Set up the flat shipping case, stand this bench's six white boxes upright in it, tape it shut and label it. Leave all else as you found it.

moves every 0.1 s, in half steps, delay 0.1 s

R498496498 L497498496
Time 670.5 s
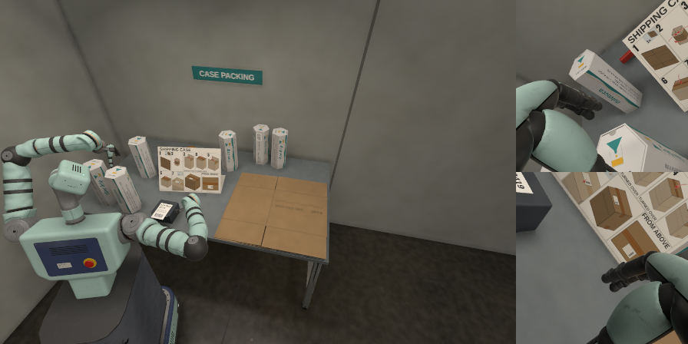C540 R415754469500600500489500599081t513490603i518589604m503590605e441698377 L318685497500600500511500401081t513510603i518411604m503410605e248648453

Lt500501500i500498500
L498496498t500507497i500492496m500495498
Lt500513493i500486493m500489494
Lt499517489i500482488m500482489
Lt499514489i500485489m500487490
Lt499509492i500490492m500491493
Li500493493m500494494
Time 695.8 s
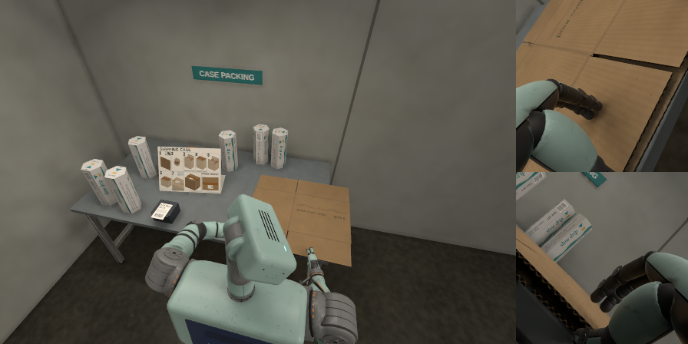C540 R565782421500567574500426567028t513519604i518560606m503559605e559744305 L514781437499600494440495420081t513510603i518411604m503411605e434708404

R501498506 Lm500499501
R501496504
R501494504
R501490504
R501486504t499502500 Lm500499501
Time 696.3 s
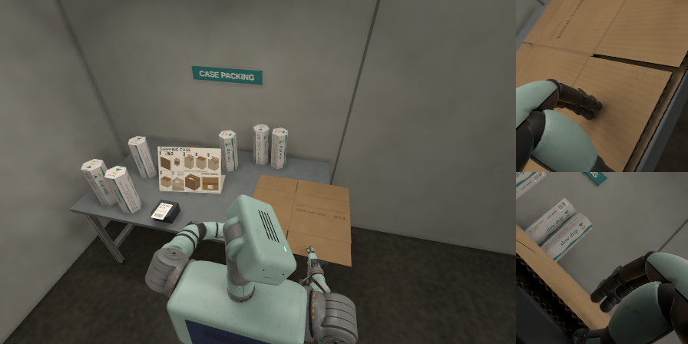C540 R565781421501567574500426567030t513517605i518560606m503559605e560744306 L514781437499600494440495420081t513510603i518411604m503411605e434708404

R501486504
R503486504t499504500 L497504496
R520488507t500505500
R538492507t500506499
R547496501 Lm500501501
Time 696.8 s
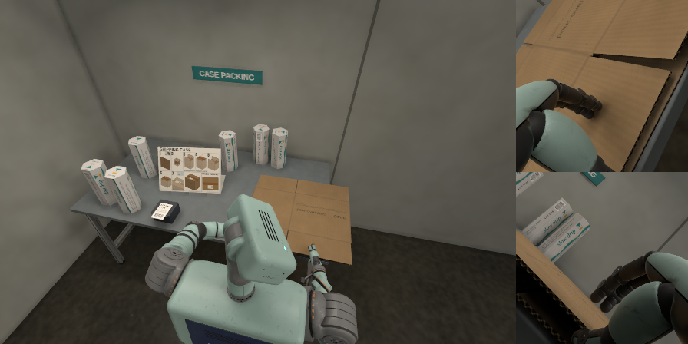C540 R570779423501567574500426567029t513518605i518560606m503559605e564743307 L514781437500600494440495420081t513510603i518411604m504409605e433708403

R548496493t499505499
R546498487 Lm500502501
R544500484
R528498489
Rt498501500
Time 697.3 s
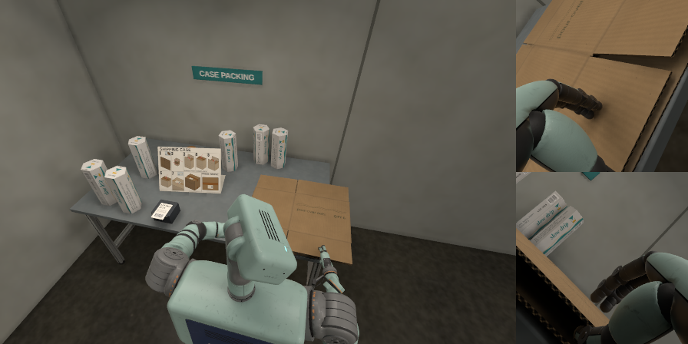C540 R581779420500567574500426567026t513521604i518560606m503559605e572741306 L514781437500600495440495420081t513510603i518411604m504409605e433708404

hold
Lm500502501
Rt499501500i500496500m500498501
Rt500501500i500494500m500496501
Rt501500500i500494500m500495500 Lm500503501
Ri500494500m500494500
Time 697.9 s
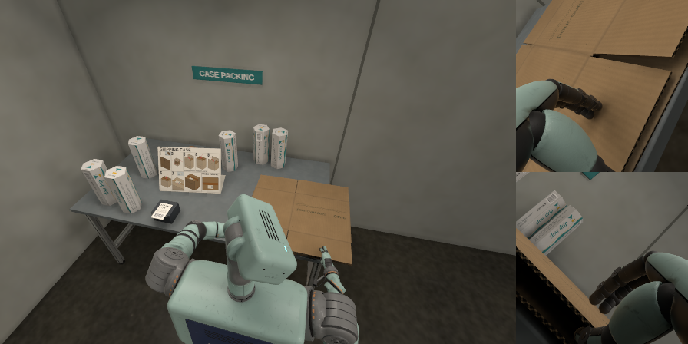C540 R581779420501567574500426567023t513520605i518555606m503556606e572741306 L514781437500600495440495420081t513510603i518411604m504409605e433708403

Ri500494500m500494500
Rt499501500i500494500m500495500
Ri500493500m500494500
Ri500493500m500494500 Lm500503500
Ri500494500m500494500
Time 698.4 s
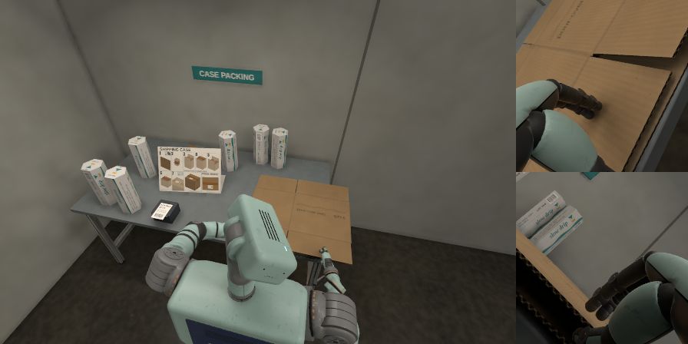C540 R581779420501567574500426567016t513519605i518546606m503548606e572741306 L514781437500600495440495420081t513510603i518411604m504409605e433708403

Rm500494499 Lm499504501
Rt500508499i500496498m500499499
Rt500512497i500494497m500499498
Rt501517496i499493497m500499498
Ri499493497
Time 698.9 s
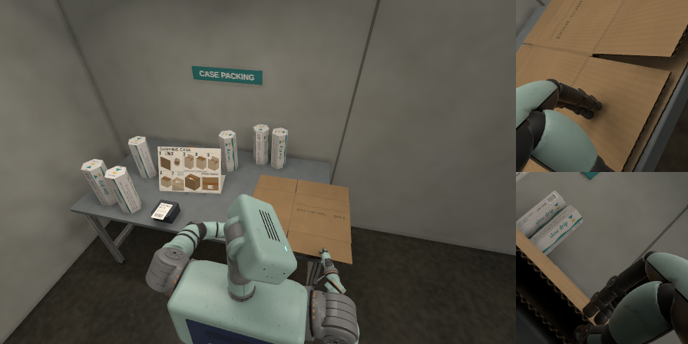C540 R581779420501567574500426567006t513523604i518541605m503543604e572741305 L514781437499600494440495420081t513510603i518411604m503409605e433708404

Ri499492497 Lm500505501
Ri499490496m500498500
hold
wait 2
R499482506488510502500 L499500496m501506502
R500464512477520506500 L503498493498498502500
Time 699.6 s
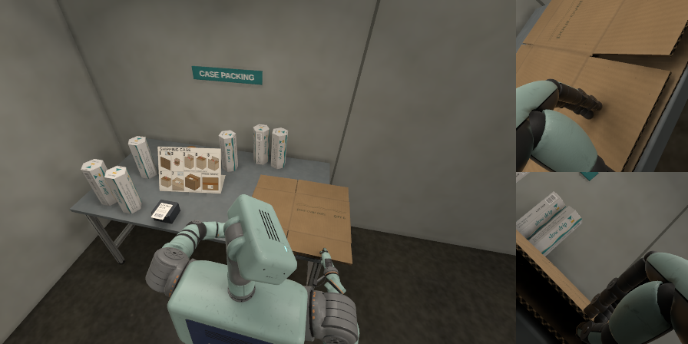C540 R581779420501567574501426567005t513524604i517541605m503542604e571741305 L514781437499600494440495420081t513510603i518411604m503409605e434708404

R501452516471520509500 L513496481498494502500
R502446520469516510500 L524496467498492500500
R502444524469510508500 L537496448498488500500
R503446526471504507500e580456548 L548498438498484502500
R501462518479500506500t504512497i500493497 L556500449498486502500m501501500
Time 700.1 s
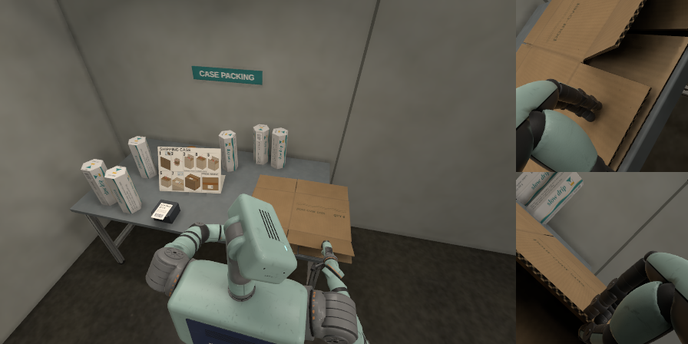C540 R583767425504584554517446583003t511525604i516539604m503541604e586734311 L521780429499600494447495415081t513510603i518411604m503413606e440712400

R499480506489500504500t504511497 L561502466498490502500e568508481
R498488500 L560502475498492500500m501499500e570502483
L557506477498492500500e567502477
R496492499i500492496 L541518482m503497500e554504476
Rm500499499 L521524490m501498500e535504481
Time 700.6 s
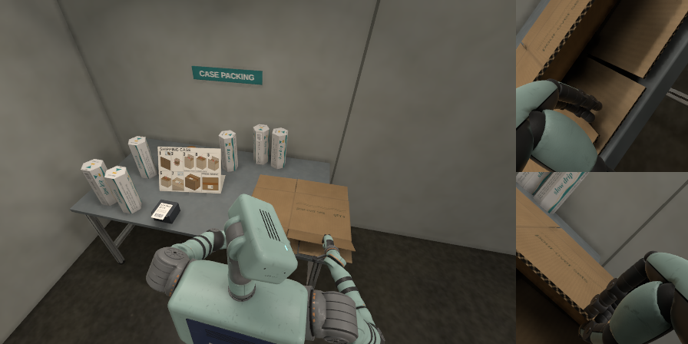C540 R583764427502588548518453586003t512525604i517540605m503542604e590732313 L537782422499600494456494410081t513510603i518411604m503413606e457714394

Rt504511497 L507516495m500498500
Lm501497500
hold
Lm502497500
R497490505t503514496i497491496m501498499 L498506498m503496501
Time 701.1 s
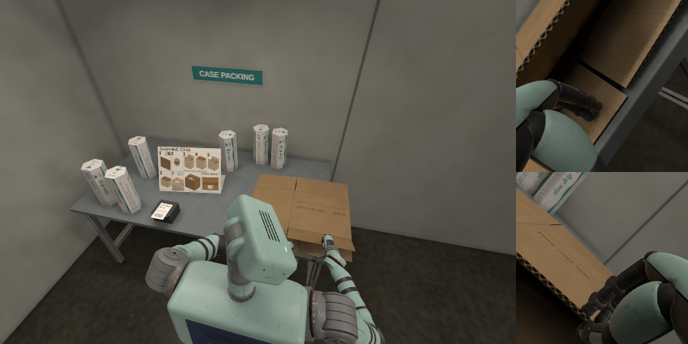C540 R583764427502588548518453586003t513525604i520539604m503542603e590732313 L539784421499600495456495410081t513510603i518411604m502412605e459714393

R497454517492500501500t504518494i497488494m501496498
R495414529488498502500t504519494
R488396533488498502500t504520493i497487493 Lm503496501
R481392530486500503500t505518494m500497499 Lm503496500
R473392527487500505500 Lm504496500
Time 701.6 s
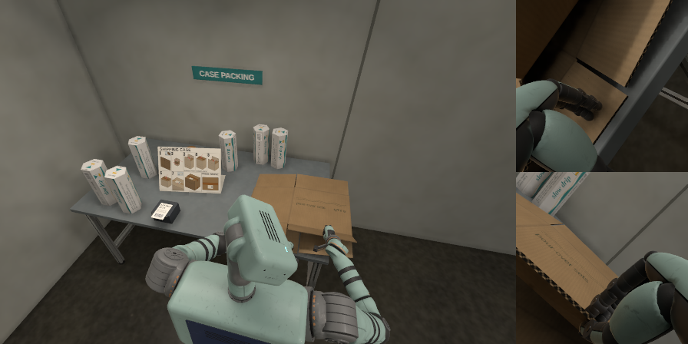C540 R582747432500591542518459589000t512527603i517539604m504540603e597724324 L539784421499600496456496410081t513510603i518411604m502410605e459714393

R466392527489500504500t505518494
R460394528488500502500e505460580 Lm504498501
R453398529488500502500
R444404529490500502500 Lm504500501
R436408526492500501500
